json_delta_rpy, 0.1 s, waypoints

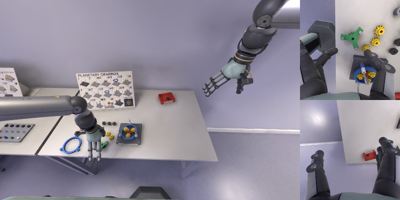R 528 -326 396, 0 0 -100, 0 100 0, 126, tips 0 -75 145, 23 74 147, 0 74 147, -23 74 147. L 401 298 91, -3 0 -100, 100 4 -3, 63, tips 0 44 145, 23 -102 129, 0 -37 146, -23 -102 129. Base. Camera 135 2 744, 68 2 -73, 2 -100 0

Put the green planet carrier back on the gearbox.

{"right": {"position": {"x": -0.1, "y": -0.3, "z": -0.2}, "rotation": {"roll": 0.0, "pitch": -0.1, "yaw": 0.0}, "index": {"index_x": 0.0, "index_y": -0.1, "index_z": 0.0}, "middle": {"middle_x": 0.0, "middle_y": -0.1, "middle_z": 0.0}}, "left": {"position": {"x": -6.4, "y": 15.9, "z": -10.0}, "rotation": {"roll": 0.0, "pitch": 0.1, "yaw": -4.0}, "grip": 0.46, "thumb": {"thumb_x": 0.0, "thumb_y": -2.0, "thumb_z": 0.0}, "index": {"index_x": 0.0, "index_y": 0.0, "index_z": -1.0}, "middle": {"middle_x": 0.0, "middle_y": -1.0, "middle_z": 0.0}, "ring": {"ring_x": 0.0, "ring_y": -1.0, "ring_z": 0.0}}, "base": {"forward": -0.3, "left": 0.1, "turn_left": 0.1}}
